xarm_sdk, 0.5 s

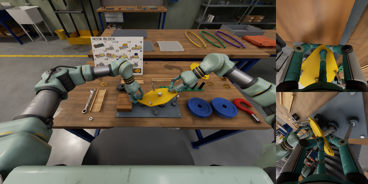R 469 -197 948, -3 65 -76, -90 -35 -26, 1, tips 0 -3 144, 10 11 147, -7 1 145. L 464 4 860, -16 -29 -94, 85 45 -28, 19, tips 0 20 147, 17 -10 147, -12 -2 142. Base. Head 0 50. Camera 104 0 1366, 64 0 -77, 0 -100 0
right.set_servo_cartesian([469.4, -196.7, 947.8, -161.2, 36.5, -57.5])
right.set_gripper_position(5)
right.move_thumb(0.0, -3.3, 143.9)
right.move_index(10.0, 10.6, 146.7)
right.move_middle(-7.3, 1.0, 145.3)
left.set_servo_cartesian([464.2, 4.1, 860.2, -163.6, 10.1, 120.9])
left.set_gripper_position(113)
left.move_thumb(0.0, 20.0, 146.8)
left.move_index(17.2, -9.8, 146.6)
left.move_middle(-12.3, -2.4, 142.2)
base.move(0.0, 0.0, 0.0)
head.move(0.1, 49.9)

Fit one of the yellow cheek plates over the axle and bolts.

right.set_servo_cartesian([470.1, -201.8, 950.1, -161.9, 36.1, -57.8])
right.set_gripper_position(326)
right.move_thumb(0.0, 29.5, 114.0)
right.move_index(-31.4, -18.4, 94.8)
right.move_middle(35.3, -20.3, 94.6)
left.set_servo_cartesian([439.1, -0.1, 860.1, -164.2, 11.7, 121.5])
left.set_gripper_position(184)
left.move_thumb(0.0, 20.1, 146.7)
left.move_index(17.2, -10.8, 146.6)
left.move_middle(-25.6, -14.7, 150.4)
base.move(0.0, -0.1, 0.0)
